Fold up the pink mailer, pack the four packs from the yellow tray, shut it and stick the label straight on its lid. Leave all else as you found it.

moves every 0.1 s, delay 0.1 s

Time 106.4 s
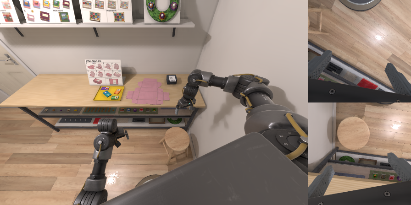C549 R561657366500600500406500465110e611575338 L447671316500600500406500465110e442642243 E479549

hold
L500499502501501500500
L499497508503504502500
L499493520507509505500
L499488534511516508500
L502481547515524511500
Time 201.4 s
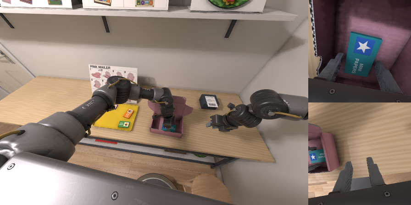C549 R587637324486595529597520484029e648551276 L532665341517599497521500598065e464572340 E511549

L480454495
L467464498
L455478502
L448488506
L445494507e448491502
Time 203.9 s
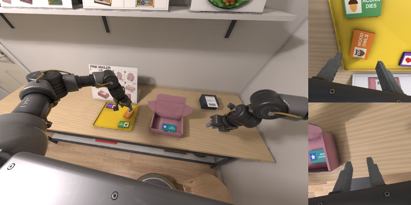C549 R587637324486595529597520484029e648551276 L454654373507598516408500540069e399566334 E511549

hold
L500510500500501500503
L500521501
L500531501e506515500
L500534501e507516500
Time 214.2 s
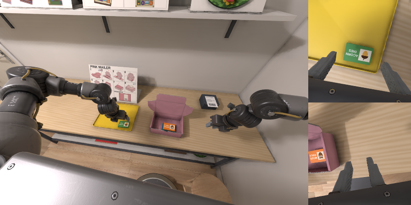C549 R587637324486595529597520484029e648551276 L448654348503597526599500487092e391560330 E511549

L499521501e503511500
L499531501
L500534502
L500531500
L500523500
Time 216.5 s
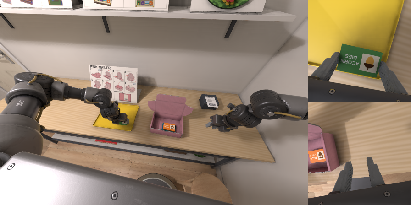C549 R587637324486595529597520484029e648552276 L448661349504597526599500487079e391564330 E511549

hold
hold
L501482500e503484503
L506465499
L523464498500501500500
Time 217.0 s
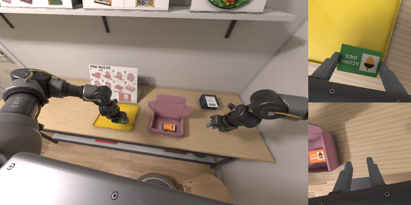C549 R587637324486595529597519484029e648551276 L449654349504597526599499487079e392558330 E511549

L541475496500503500500
L554485496500504501500
L557492495500504501500
L558495495500504500500e562493521
L557497494500504500500e565487518
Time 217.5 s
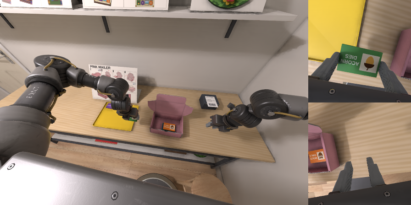C549 R587637324486595529597520484029e648551276 L474646346505597526598500481079e417554342 E511549

L556499495e565490513
L557501495e563497507
L557502496e559501502
L557503496
L556504496
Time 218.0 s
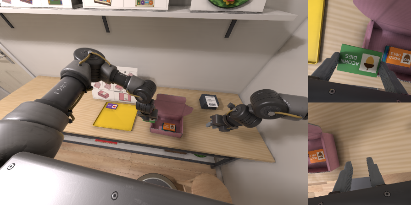C549 R587637324486595529597520484029e648551276 L503646344505597525598501479079e449551345 E511549

L556504495
L554505497
L550507498
L540509500
L527509502
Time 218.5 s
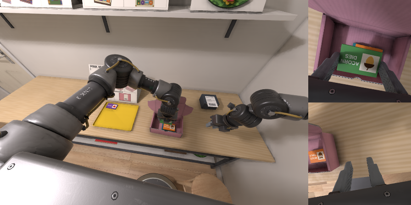C549 R587637324486595529597520484029e647551276 L529650342505597525598501479079e473556339 E511549

L514506502
hold
hold
hold
hold
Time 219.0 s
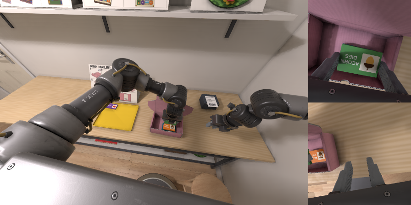C549 R587637324486595529597520484029e648551276 L533651343505597526598500479079e477558338 E511549

hold
L500508501
L500517502
L500526502
L500529502
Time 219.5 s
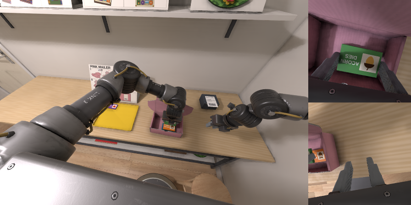C549 R587637324486595529597520484029e648551276 L533657344505597526598500479079e477562337 E511549

L500525501e501516497
L499518500e500510498
L500512499e501507498
L500509499500500500514e500504499
L500504500500500500507
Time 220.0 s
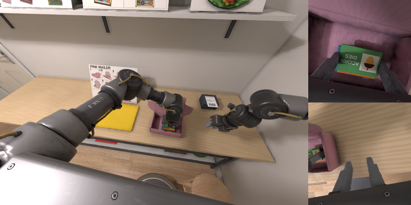C549 R587637324486595529597520484029e648551276 L533667344505597526598500479081e478568336 E511549

hold
L500500500
hold
hold
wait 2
L500486499
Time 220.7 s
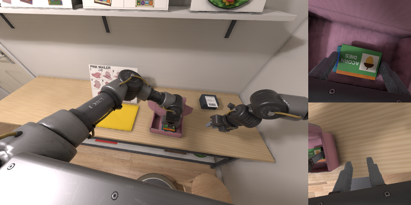C549 R587637324486595529597520484029e648551276 L533667344505597526598500479086e478568336 E511549

L498470498
L491457496
L481455495500500500509
L465465503
L452480512
